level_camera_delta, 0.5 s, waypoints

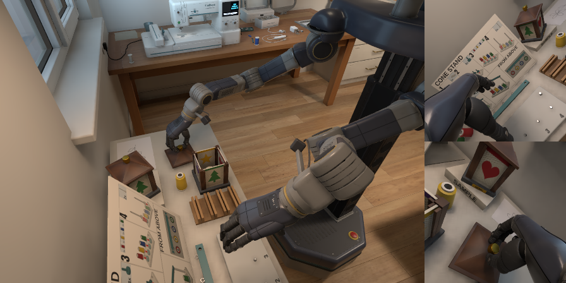R -148 675 724, 0 100 1, -91 0 -42, 18, tips 15 27 124, 24 60 126, 6 60 125, -10 40 66, -21 39 60. L 76 497 263, 0 100 0, 100 0 4, 96, tips 15 12 123, 21 -106 124, 4 -106 125, -12 -107 122, -28 -104 102. Camera 728, -2 67 75, 100 2 0

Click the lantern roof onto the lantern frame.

R500469500500500500483t501509498i499495498m500497498r500500494l501501495
